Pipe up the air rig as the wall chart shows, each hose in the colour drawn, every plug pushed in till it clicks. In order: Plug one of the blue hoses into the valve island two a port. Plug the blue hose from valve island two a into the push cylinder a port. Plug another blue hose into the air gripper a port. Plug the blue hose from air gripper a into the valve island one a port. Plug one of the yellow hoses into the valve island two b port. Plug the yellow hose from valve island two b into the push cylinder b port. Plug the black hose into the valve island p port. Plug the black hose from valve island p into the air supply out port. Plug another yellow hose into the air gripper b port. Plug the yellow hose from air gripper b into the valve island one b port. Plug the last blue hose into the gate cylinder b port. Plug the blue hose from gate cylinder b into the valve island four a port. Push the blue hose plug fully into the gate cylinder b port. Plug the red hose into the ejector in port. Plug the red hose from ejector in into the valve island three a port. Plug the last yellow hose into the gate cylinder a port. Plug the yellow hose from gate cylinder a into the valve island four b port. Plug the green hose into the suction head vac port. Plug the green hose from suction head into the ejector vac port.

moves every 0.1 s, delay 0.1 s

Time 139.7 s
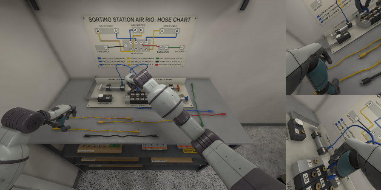C545 R482643408507593537438476574000t519549652i535571656m508562652e576636297 L396648337500600505500505400035t523480640i523404641m509446593e368635204 E500545

R500504496504500504500
R500504497503500503500
R500504499
R499502502
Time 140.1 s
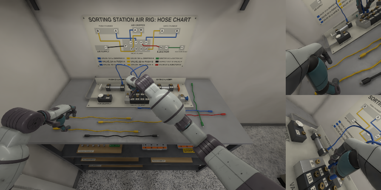C545 R482644406502591541439469573000t519549652i535571656m508562652e577640293 L396648337500600505500505400035t523480640i523404641m509446593e368635204 E500545

R499503503
R500502503
R500502503
R500502503500500501500
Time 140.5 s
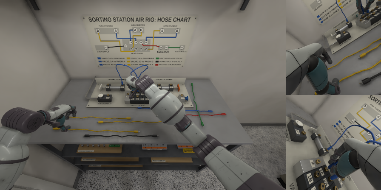C545 R482645407502591541439469573000t519549652i535571656m508562652e577640293 L396648337500600505500505400035t523480640i523404641m509446593e368635204 E500545

R500502503
R500502502
R500502503
R500502503
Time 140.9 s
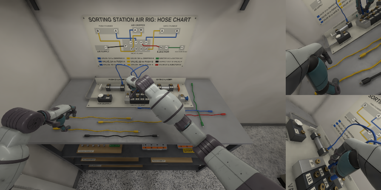C545 R482646409501591541439468573000t519549652i535571656m508562652e577640293 L396648337500600505500505400035t523480640i523404641m509446593e368635204 E500545

R500502503
R500503503
R500503503
R501503503
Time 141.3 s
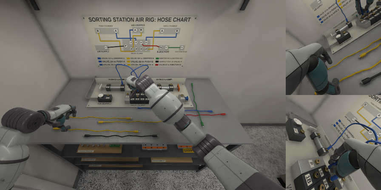C545 R482647410501591541439468573000t518550652i535571656m508562652e576640293 L396648337500600505500505400035t523480640i523404641m509446593e368635204 E500545

R500500499
hold
hold
hold
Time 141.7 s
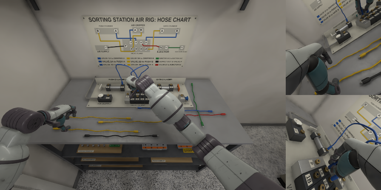C545 R482647410501591541439468573000t518550652i535571656m508562652e576640293 L396648337500600505500505400035t523480640i523404641m509446593e368635204 E500545

hold
hold
R501501501
R501502501
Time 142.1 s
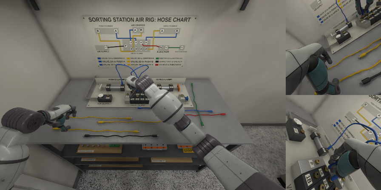C545 R482647410501591541439468573000t518550652i535571656m508562652e576640293 L396648337500600505500505400035t523480640i523404641m509446593e368635204 E500545

R501504500
R500506499
hold
hold
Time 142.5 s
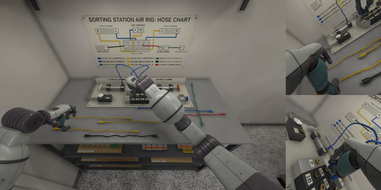C545 R482647410501591541439468573000t518550652i535571656m508562652e576640293 L396648337500600505500505400035t523480640i523404641m509446593e368635204 E500545

hold
R502505498506500503500t507531486i495478491m500489494
R503506496512499506500t508535484i494476490m499487493
R503507495510499505500t508536483
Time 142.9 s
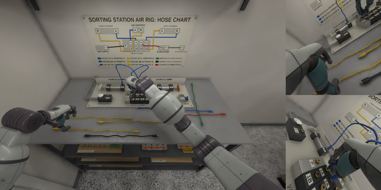C545 R482647410500590544440465572000t518550652i535571656m508562652e577641291 L396648337500600505500505400035t523480640i523404641m509446593e368635204 E500545

R502507499t507537482i493475489
R500509502m496487493
R500512502i497472489
R500513502
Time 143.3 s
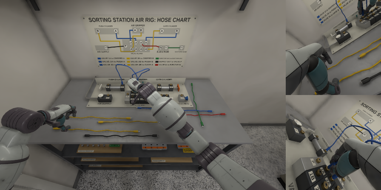C545 R482648409495585552441455568000t520549653i528575657m510559651e579645286 L396648337500600506500506400035t523480640i523404641m509446593e368635204 E500545

R500515502
R499513501m496486492
R499512501i489478491
Rt506535483
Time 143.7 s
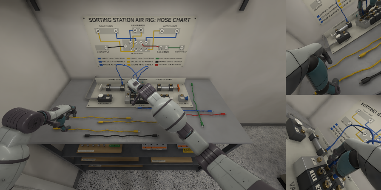C545 R482649409495585552441455567000t520552652i541568656m511562653e579645286 L396649337500600505500505400035t523480640i523404641m509446593e368635204 E500545

hold
Ri490476490
hold
Ri492474489
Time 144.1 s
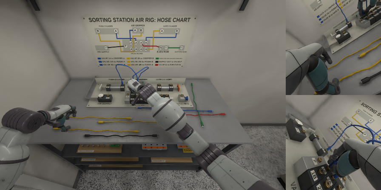C545 R482650409494585552441455567000t520552652i536572657m510562653e579645285 L396648337500600505500505400035t523480640i523404641m509446593e368635204 E500545

Ri498469487
Rm497486492
R499510502500500500500
R499509499502500501500i489475490
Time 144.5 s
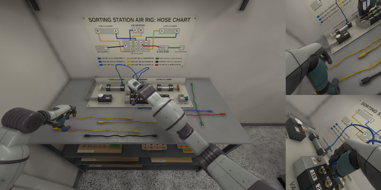C545 R482650409495585552441455568000t520552652i540571656m510561653e579645285 L396648337500600505500505400035t523480640i523404641m509446593e368635204 E500545

R501508499504500502500i489482492
R501508500503500502500i489481492m498484491
R501508502i491477490
R501508503
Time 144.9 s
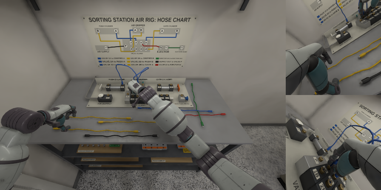C545 R483651408493583555442451566000t519553652i537569656m508562653e579647282 L396648337500600506500506400035t523480640i523404641m509446593e368635204 E500545

Ri495474489
R504509505i498470488
hold
hold
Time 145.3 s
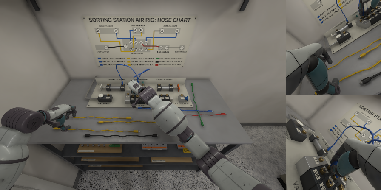C545 R482651408492583555442451565000t520552652i531576658m508561652e580647282 L396648337500600506500506400035t523480640i523404641m509446593e368635204 E500545

Ri490484492
Ri492488494
hold
Ri496488494
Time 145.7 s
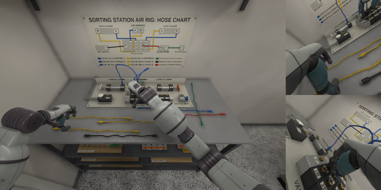C545 R482651408492583555443451565000t520555651i533558652m508563653e580648282 L396648337500600506500506400035t523480640i523404641m509446593e368635205 E500545

R502508506
hold
Ri494491495
hold
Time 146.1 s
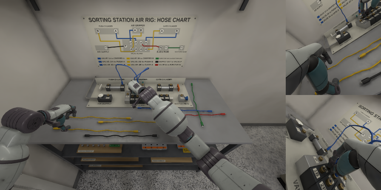C545 R483651408492583555443451566000t521555651i536557652m508563653e579647282 L396648337500600506500506400035t523480640i523404641m509446593e368635205 E500545

Rt506531484
Rt506527487i496492496m499485492
Rt505523490i497493497m499487494
Rt505519492i497495498m500489495
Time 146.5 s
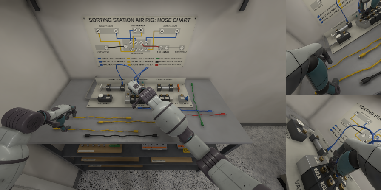C545 R482651408492583555443451566000t519555651i534558652m508563653e580648282 L396648337500600506500506400035t523480640i523404641m509446593e368635205 E500545

R501507505t504514495i498497499m500491496
R501504504t504510496i498499499m502494497
R501501505t503506498i499501500m500495498
R501498505t503501500i500503501m501497499
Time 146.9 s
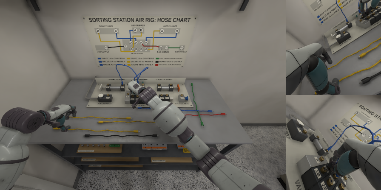C545 R482651407492583555443451566000t519555651i533558652m508564654e580648282 L396648337500600506500506400035t523480640i523404641m509446593e368635204 E500545

R502495505
R502491505
R502487504
R500492502
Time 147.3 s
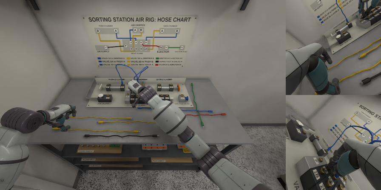C545 R483649407493583555442451566000t519554652i534559653m509566655e580647282 L396648337500600506500506400035t523480640i523404641m509446593e368635204 E500545

R499492500t503502499m500493497
R499490500t503503499i499501500
R500493499t503504499i499500500
Rt503505499m500492497
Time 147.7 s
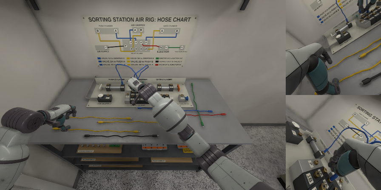C545 R483645408493583555443451566000t519555651i533559653m509567655e580646283 L396648337500600506500506400035t523480640i523404641m509446593e368635204 E500545

Rt504506498m500491496
Rt504507498i499499500
Rt504508497i499499499
R500501500t504508497i499498499m499490495
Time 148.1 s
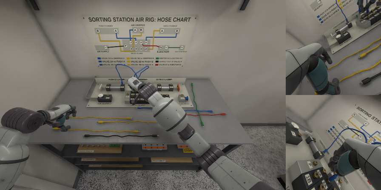C545 R483644408493583555443451566000t519555651i533559653m509567656e580646284 L396648337500600506500506400035t523480640i523404641m509446593e368635204 E500545

Rt504509497m499489495
R500502500t504508497
hold
hold
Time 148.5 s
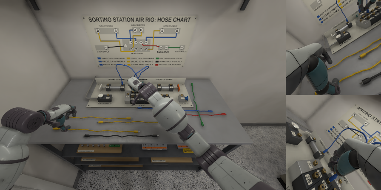C545 R483644408493583555443451566000t519556651i533559653m508567655e580646284 L396648337500600506500506400035t523480640i523404641m509446593e368635204 E500545

hold
hold
hold
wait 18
R500499498
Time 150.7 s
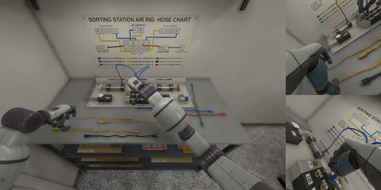C545 R483645408493583555443451566000t519556651i533559653m508567655e580646284 L396648337500600505500505400035t523480640i523404641m509446593e368635204 E500545

R501491489
R502482478500499499500
R504481471498495496500
R505488469497490492500
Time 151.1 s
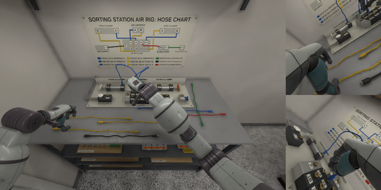C545 R483640402493583555441452565000t519556651i533559653m508567655e581646282 L396648337500600505500505400035t523480640i523404641m509446593e368635204 E500545

R509494467496487489500
R513498464495486489500
R517500467494485489500
R519502471494485489500
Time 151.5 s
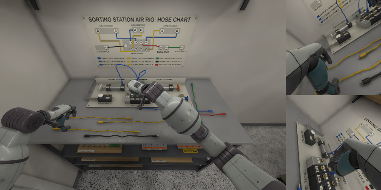C545 R488638387496586550424465555000t519556651i533559653m508567655e595640284 L396648337500600505500505400035t523480640i523404641m509446593e368635203 E500545

R523504476495485488500
R526507477494485488500
R528507477494485488500
R530508477494485488500
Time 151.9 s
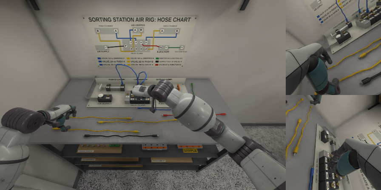C545 R497640377502589545410482539000t519556651i533559653m508567655e611630286 L396648337500600505500505400035t523480640i523404641m509446593e368635204 E500545

R530508477494484488500
R530508478494485488500
R525508481494485488500
R520510484495486488500
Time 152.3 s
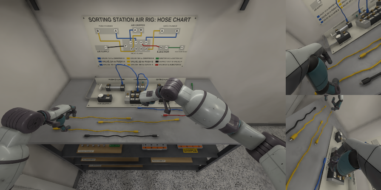C545 R510643368508591541402500520000t519556651i533559653m508567655e624619286 L396648337500600506500506400035t523480640i523404641m509446593e368635204 E500545

R517516487496490492500
R515523488497495496500
R510525492
R505521496
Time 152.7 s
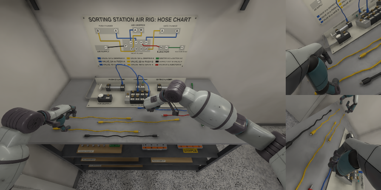C545 R517651362512592538401510507000t519556651i533559653m508567655e630615284 L396648337500600505500505400035t523480640i523404641m509446593e368635204 E500545

R501512499
hold
hold
hold
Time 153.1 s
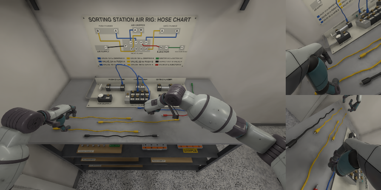C545 R517655362512592538401510508000t519556651i533559653m508567655e630616282 L396648337500600505500505400035t523480640i523404641m509446593e368635204 E500545

hold
hold
hold
R500499500
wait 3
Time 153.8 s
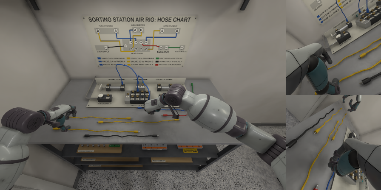C545 R517655362512592538401510508000t519556651i533559653m508567655e630616282 L396648337500600505500505400035t523480640i523404641m509446593e368635204 E500545

L511496505497500496500t500498497i500502497
L522491511495500491500t501495493i502505494
L531487517493500487500t501495494
L535486519491499485500t501496496i501504497
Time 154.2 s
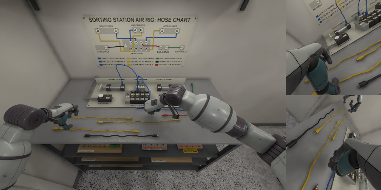C545 R517654362512592538401510508000t519556651i533559653m508567655e630616283 L400647339506600502500502400032t524478637i524406638m509446593e368636209 E500545

L538485520490499484500t500497499i500503499
L539484520490500483500
L539485519491500483500t500498500
R500500500500499500500 L539485519491500483500t500500499i500502500e522511544
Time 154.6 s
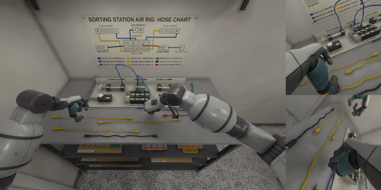C545 R517655361513592538401510508000t519556651i533559653m508567655e630616282 L416640346528596489500489401025t524474633i525411635m509446593e371638228 E500545

L539485520490500483500t501497499i501505499m500500497e526511543
R501500500500500500500 L540486520490499483500t500499500i500501500m499500500
L540487521491499484500i500499500m500500501
L540490521491499484500
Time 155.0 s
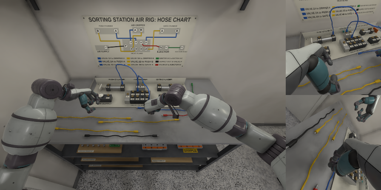C545 R517655362513592538401511507000t519556651i533559653m508567655e630616282 L434634354550584477497476403021t524472633i525414635m508446591e381643246 E500545

L541491524491499484500
L544493526491500484500
L545496528492500485500
L545497529492499485500e541508529
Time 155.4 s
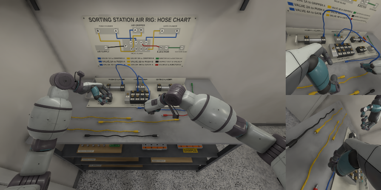C545 R517655362513592538401511507000t519556651i533559653m508567655e630616283 L452630363567567467490465407023t524472633i525412635m509446593e393646261 E500545

L544498529492499485500
L545499529492499485500
L545498529492499485500
L544499528492498486500
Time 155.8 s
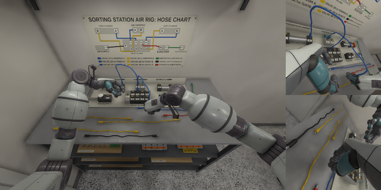C545 R517655362513592538401511507000t519556651i533559653m508567655e630616282 L471628375579546460482456412023t524472633i525412635m509446593e410647273 E500545

L541499525493498487500
L537499523494498488500e518496515
L530500519495499490500e508495512
L521500515496499493500e503495509
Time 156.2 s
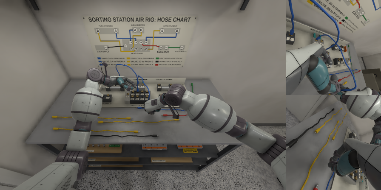C545 R517655362513592538401511507000t519556651i533559653m508567655e630616282 L489626385587526457473451417023t524472633i525412635m509446593e422647282 E500545

R499500500 L512501508498499496500e501498504
hold
L500500500500499500500
L499500499
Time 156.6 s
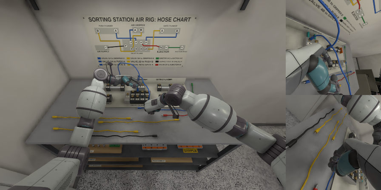C545 R517655361513592538401511507000t519556651i533559653m508567655e630616282 L495626389588518457470450419023t524472633i525412635m509446593e423645285 E500545

hold
hold
hold
hold
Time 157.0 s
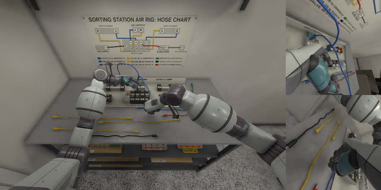C545 R517655362512592538401511507000t519556651i533559653m508567655e630616282 L495626389588518457471450418023t524472633i525412635m509446593e423645284 E500545

hold
L501497490498498500500
L502494479497497501500
L503492471496495501500
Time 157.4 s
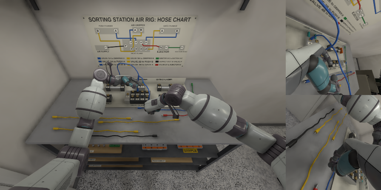C545 R517655361512592538401511507000t519556651i533559653m508567655e630616282 L495625388589518458472449419023t524472633i525412635m509446593e423646283 E500545

L504491468495495501500
L508492467495495501500
L512494468495496501500
L519498474
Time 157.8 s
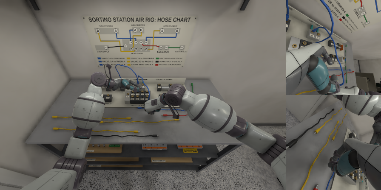C545 R517655362512592538401510507000t519556651i533559653m508567655e630616282 L497622376592517464479444420023t524472633i525412635m509446593e421651273 E500545

L525501481498499500500
L526503487e503504493
L523504490e493500497
L517503493e493499499
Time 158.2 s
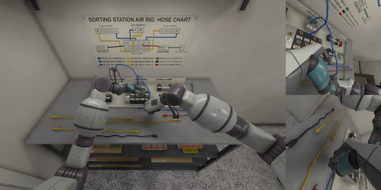C545 R517655361512592538401511507000t519556651i533559653m508567655e630616282 L506622367592517466481441421023t524472633i525412635m509446593e423654267 E500545

L513502495
L507501497
hold
hold
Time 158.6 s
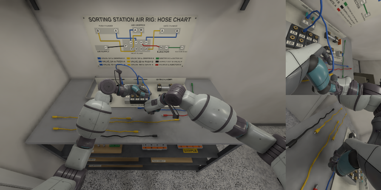C545 R517654361513592538401511507000t519556651i533559653m508567655e630616282 L512623365592516465481441421023t524472633i525412635m509446593e422654267 E500545

L500500500
Lt500498500i500501500
Lt500495500i500505500
hold
